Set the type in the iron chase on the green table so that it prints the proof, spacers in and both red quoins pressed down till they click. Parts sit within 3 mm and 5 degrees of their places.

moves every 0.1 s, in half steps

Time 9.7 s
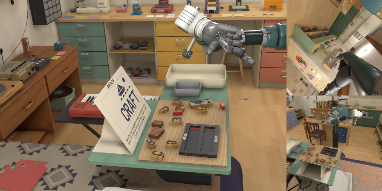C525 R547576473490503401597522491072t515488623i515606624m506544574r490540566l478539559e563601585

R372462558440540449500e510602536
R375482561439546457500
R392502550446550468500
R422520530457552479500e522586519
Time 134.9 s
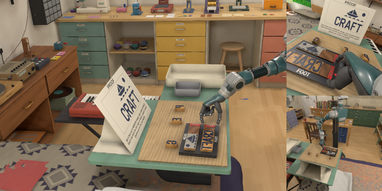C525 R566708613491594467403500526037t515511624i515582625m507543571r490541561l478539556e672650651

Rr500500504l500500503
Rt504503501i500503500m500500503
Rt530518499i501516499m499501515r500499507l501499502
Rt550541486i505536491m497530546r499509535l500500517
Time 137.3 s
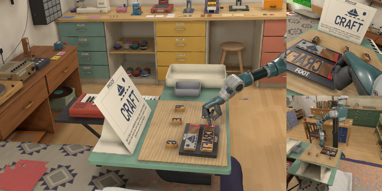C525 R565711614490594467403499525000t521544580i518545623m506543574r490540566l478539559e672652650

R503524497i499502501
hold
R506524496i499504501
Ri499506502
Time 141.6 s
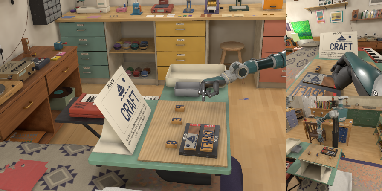C525 R558679614459571443409475534000t521544580i517548625m506543574r490540566l478539559e681645651

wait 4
R501500496
hold
R500500496
hold
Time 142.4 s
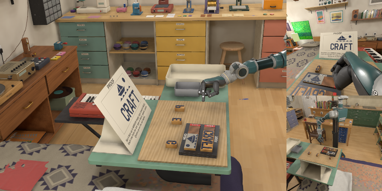C525 R558679614459571443409475534000t521544580i517548625m506543574r490540566l478539559e681645651

hold
hold
Rt500500508i499508502m500500504r500500501
Rt498492529i499527504m499505522r500498513l501498506
Rt496467542i500542502m498528543r499507537l500501527
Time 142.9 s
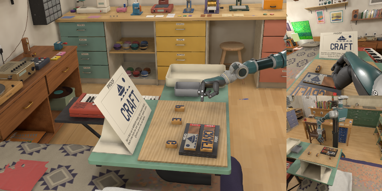C525 R558679614459571443409475534000t520544592i516559627m505543583r490539570l478538561e681645651

Rt495449532i502544498m499552543r497544552l497526546
Rt497456513i502530495m499550525r498561539l493555538
Rt498474499i502515496m500535506r499550515l494562512
Ri503506498m500516500r500526500l499536496
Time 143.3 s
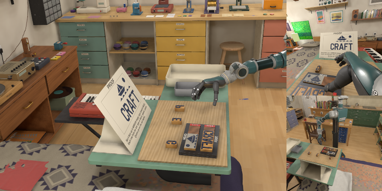C525 R558679614459571443409475534093t516492624i518601626m504599626r488595624l472588609e681645651

Rr500512498l501513495
Rt500498500l500506497
Ri501504499m500501500
hold
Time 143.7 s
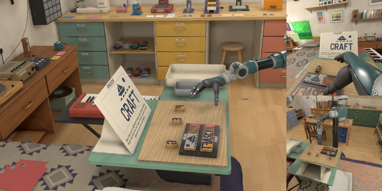C525 R558679614459571443409475534096t515487623i521603625m504606625r488606622l472604602e681645651

hold
hold
hold
hold
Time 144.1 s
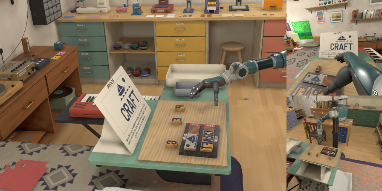C525 R558679614459571443409475534096t515488623i521606624m504606625r488606622l472605602e681645651

hold
hold
hold
hold
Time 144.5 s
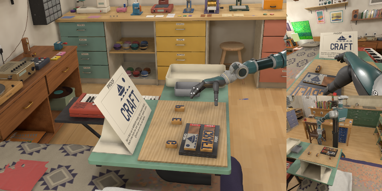C525 R558679614459571443409475534096t515488623i521606624m504606625r488606622l472605602e681645651

done
